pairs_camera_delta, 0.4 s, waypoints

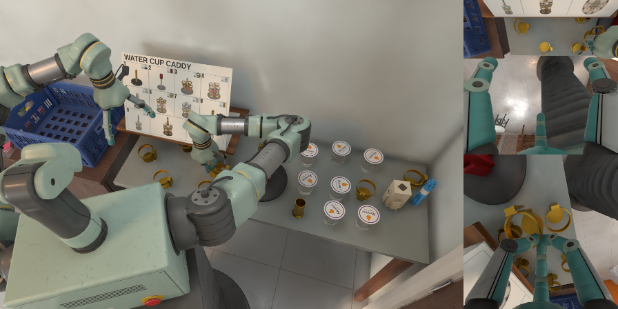R -82 47 1137, 8 57 82, -93 35 -15, 0, tips 0 -8 147, 5 3 145, -3 4 144. L -321 -104 945, 7 58 81, 97 -22 7, 142, tips 0 82 147, 71 -41 147, -71 -41 147. Base. Camera 1859, -7 -57 -82

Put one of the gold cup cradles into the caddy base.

R: position x=+68 y=-8 z=-8 rotation rx=+2.8 ry=+4.4 rz=-7.6 grip=+1 thumb thumb_x=+0 thumb_y=+15 thumb_z=-9 index index_x=-9 index_y=-10 index_z=-7 middle middle_x=+6 middle_y=-13 middle_z=-6 | L: position x=+0 y=+0 z=+0 rotation rx=+0.1 ry=+0.0 rz=+0.0
